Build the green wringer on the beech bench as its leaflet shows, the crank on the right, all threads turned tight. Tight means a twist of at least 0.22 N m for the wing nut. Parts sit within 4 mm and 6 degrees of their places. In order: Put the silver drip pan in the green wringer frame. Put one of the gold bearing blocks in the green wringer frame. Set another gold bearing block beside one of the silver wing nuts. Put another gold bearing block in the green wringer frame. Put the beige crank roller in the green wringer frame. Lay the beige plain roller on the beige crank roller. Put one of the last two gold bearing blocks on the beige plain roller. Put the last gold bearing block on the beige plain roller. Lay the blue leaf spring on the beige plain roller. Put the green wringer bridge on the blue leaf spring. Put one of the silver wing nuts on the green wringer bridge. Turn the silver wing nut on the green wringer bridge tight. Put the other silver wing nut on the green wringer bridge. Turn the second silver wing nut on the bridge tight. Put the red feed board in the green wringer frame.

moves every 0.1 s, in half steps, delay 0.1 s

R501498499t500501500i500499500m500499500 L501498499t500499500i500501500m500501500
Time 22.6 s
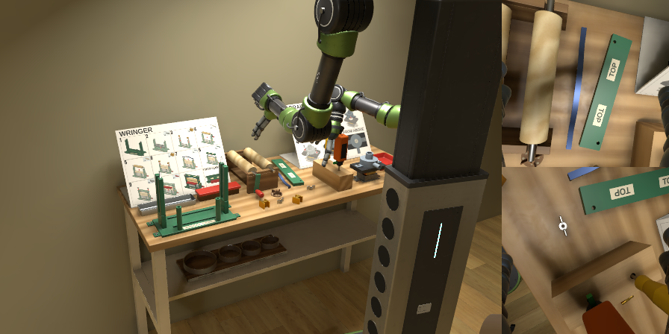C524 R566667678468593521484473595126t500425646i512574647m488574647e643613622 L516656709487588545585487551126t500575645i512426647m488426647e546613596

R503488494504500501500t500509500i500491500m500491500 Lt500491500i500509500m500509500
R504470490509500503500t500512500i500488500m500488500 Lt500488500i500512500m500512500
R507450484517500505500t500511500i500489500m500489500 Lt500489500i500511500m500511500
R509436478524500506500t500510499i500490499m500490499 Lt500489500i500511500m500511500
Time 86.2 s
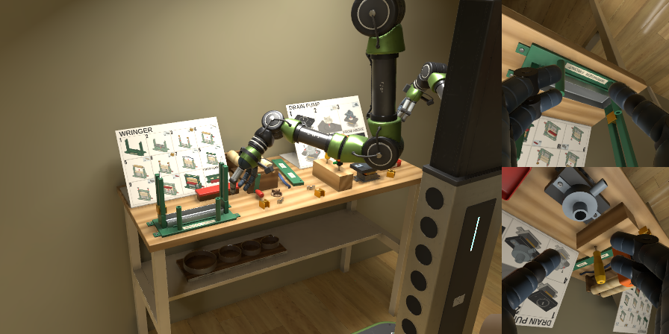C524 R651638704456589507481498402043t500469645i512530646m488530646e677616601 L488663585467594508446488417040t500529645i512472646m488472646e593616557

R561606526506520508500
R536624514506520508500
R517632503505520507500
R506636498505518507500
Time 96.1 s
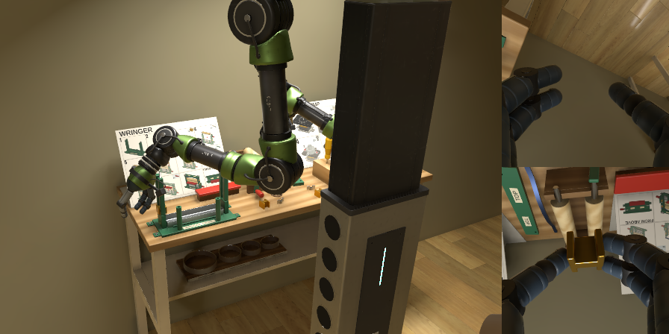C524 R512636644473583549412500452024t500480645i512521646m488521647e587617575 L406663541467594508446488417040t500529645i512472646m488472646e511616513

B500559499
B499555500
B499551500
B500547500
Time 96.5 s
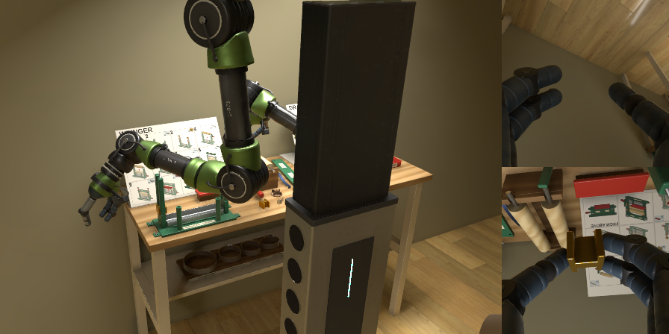C524 R491636632473583549412500452024t500480645i512521646m488521647e566617564 L385663529467594508446488417040t500529645i512472646m488472646e490616501

B500542500
B500537500
B500531500
B500525500
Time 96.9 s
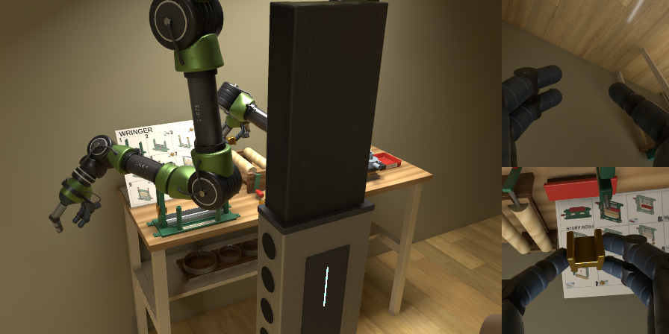C524 R477636624473583549412500452024t500480645i512521646m488521647e552617556 L370663522467594508446488417040t500529645i512472646m488472646e476616493

B500518500
B500511500
hold
hold
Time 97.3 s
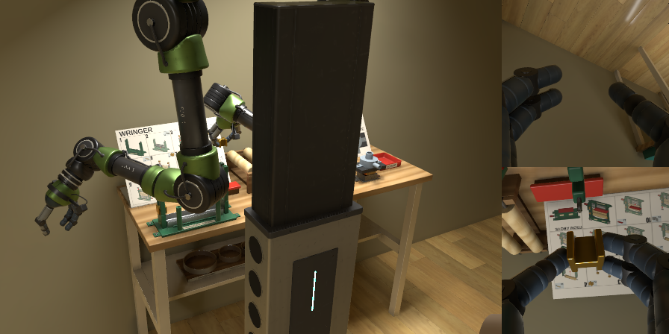C524 R472636622473583549412500452024t500480645i512521646m488521647e547617553 L366663519467594508446488417040t500529645i512472646m488472646e471616491

hold
hold
hold
hold
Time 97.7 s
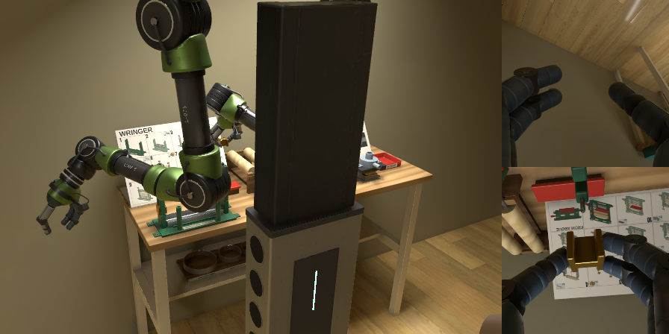C524 R473636622473583549412500452024t500480645i512521646m488521647e547617553 L366663520467594508446488417040t500529645i512472646m488472646e471616491

hold
hold
hold
hold
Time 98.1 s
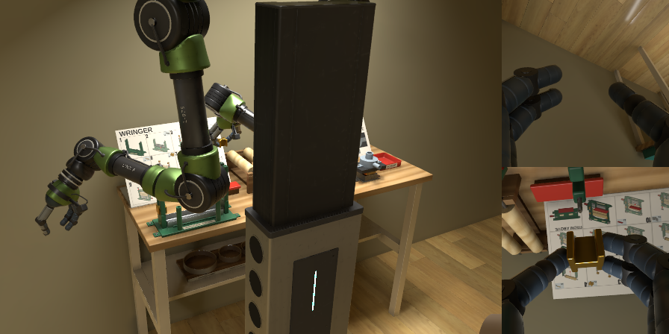C524 R473636622473583549412500452024t500480645i512521646m488521647e547617553 L366663519467594508446488417040t500529645i512472646m488472646e471616491

R504516499497500500500
R506534501493500497500
R507552500489500498500
R508558501489498498500
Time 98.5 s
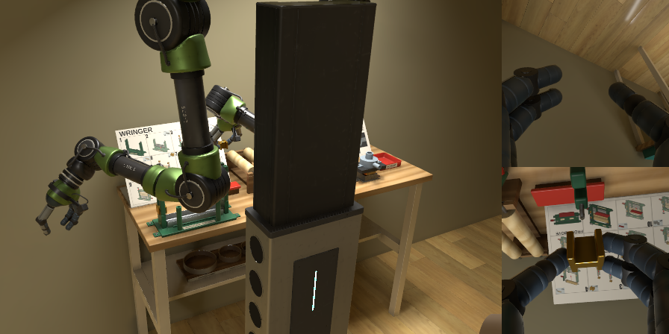C524 R473640622474585547412499452024t500480645i512521646m488521647e548617553 L366663519467594508446488417040t500529645i512472646m488472646e471616491

R507554500
R506546501
R503534498
R503522498
